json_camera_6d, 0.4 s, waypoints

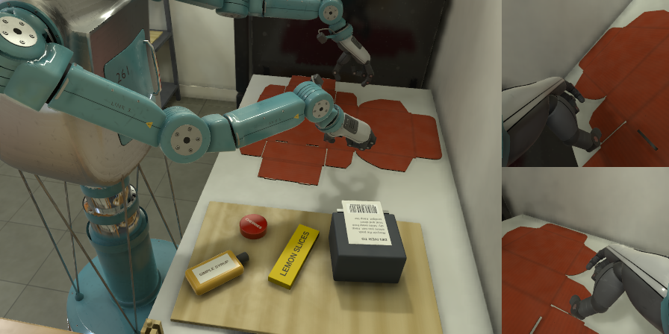R 239 -57 1054, 4 35 93, 97 21 -12, 41, tips 15 8 117, 15 86 119, 6 44 74. L 305 -260 1303, -8 76 65, -95 -26 19, 42, tips 15 -8 118, 15 -86 118, 6 -44 74. Base. Camera 675, -1 -78 -63
{"right": {"position": [0.239, -0.057, 1.054], "rotation": [0.239, -0.911, 0.335, 0.970, 0.210, -0.121], "gripper": 0.041, "thumb": [0.015, 0.008, 0.117], "index": [0.015, 0.086, 0.119], "middle": [0.006, 0.044, 0.074]}, "left": {"position": [0.305, -0.260, 1.303], "rotation": [-0.311, 0.598, -0.739, -0.947, -0.262, 0.186], "gripper": 0.042, "thumb": [0.015, -0.008, 0.118], "index": [0.015, -0.086, 0.118], "middle": [0.006, -0.044, 0.074]}, "base": [0.000, 0.000, 0.000]}

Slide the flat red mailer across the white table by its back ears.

{"right": {"position": [0.239, -0.050, 1.059], "rotation": [0.238, -0.911, 0.336, 0.970, 0.209, -0.121], "gripper": 0.041, "thumb": [0.015, 0.008, 0.117], "index": [0.015, 0.086, 0.119], "middle": [0.006, 0.044, 0.074]}, "left": {"position": [0.305, -0.253, 1.309], "rotation": [-0.311, 0.598, -0.739, -0.947, -0.262, 0.186], "gripper": 0.042, "thumb": [0.015, -0.008, 0.118], "index": [0.015, -0.086, 0.118], "middle": [0.006, -0.044, 0.074]}, "base": [0.000, 0.000, 0.000]}
